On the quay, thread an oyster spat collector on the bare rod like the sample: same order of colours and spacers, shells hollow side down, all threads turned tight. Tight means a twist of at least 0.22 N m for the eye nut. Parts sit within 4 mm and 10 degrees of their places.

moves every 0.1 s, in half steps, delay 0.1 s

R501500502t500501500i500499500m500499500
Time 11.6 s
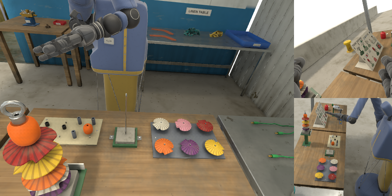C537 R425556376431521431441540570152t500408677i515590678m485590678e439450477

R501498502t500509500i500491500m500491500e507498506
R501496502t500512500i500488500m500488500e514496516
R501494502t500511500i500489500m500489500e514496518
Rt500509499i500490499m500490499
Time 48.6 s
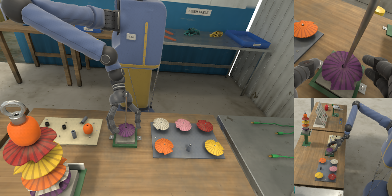C537 R489645382525567430410489457095t500439677i515553678m485560679e366540450

hold
hold
hold
R500490506
R497476512
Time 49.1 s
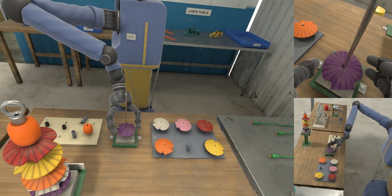C537 R489645382525567430410489457098t500439677i515559678m485560678e366540450

R495468517
R495466517
R496476514
R500488508
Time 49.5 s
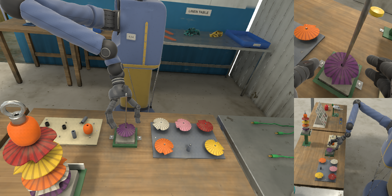C537 R488638385526567430410489457098t500439677i515559678m485560678e364537452

R501498502
hold
hold
R498494514t500510500i500492500m500493500
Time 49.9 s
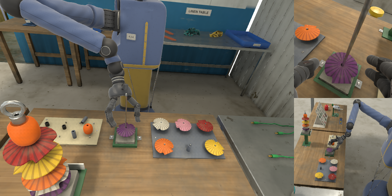C537 R488637385525567430410489457098t500439677i515559678m485560678e364536453

R493488525t500513500i500488500m500489500
R489482534i500488500m500489500
R481482541t500508500i500488500m500489500
R459484539499502502500t500511500i500488500m500488500e461484531
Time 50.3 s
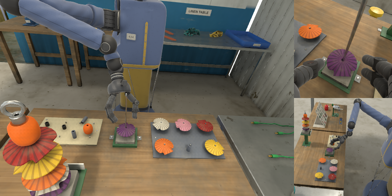C537 R486634391525567430410489457076t500451677i515548678m485550678e362534455

R436488533501504502500t500511500i500488500m500488500e448486542
R418496522503508505500t500512500i500488500m500488500e443492545
R406502511502512507500t500513500i500488500m500487500e450496543
R404506504502516509500t500513500i500488500m500487500
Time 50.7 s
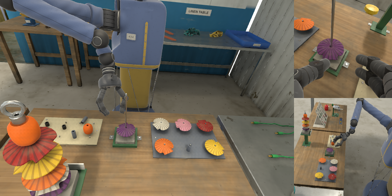C537 R470632396521568430409487460050t500463677i515534678m485536679e352531463

R402510502502518509500t500503499i500498499m500497499
R403510500502518509500t500506498i500495499m500495499e464498534
R401510499503518511500t500502500i500499500m500498500
R403510500503518511500t500506499i500496499m500495499
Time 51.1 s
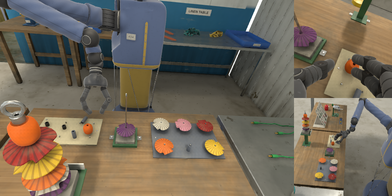C537 R448634396508570429406482472033t500472676i515527678m485528678e342532472

R403510498502518509500t500507499i500495499m500494499e467504533
R403510498502518509500t500501500i500499500m500499500e469504533
R403510498501518511500t500502500i500498500m500498500e467508533
R403512500501518511500t500496501i500501501m500501501e469510531
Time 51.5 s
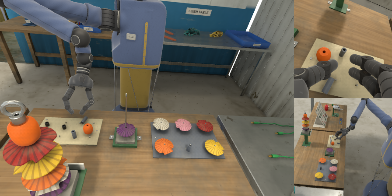C537 R427637396495571430404477483023t500477676i515523677m485523677e334532480

R402510497502516509500t500497501e465510539
R405510498502512507500e459518547
R415508501501508504500e446542558
R432506499e449558553
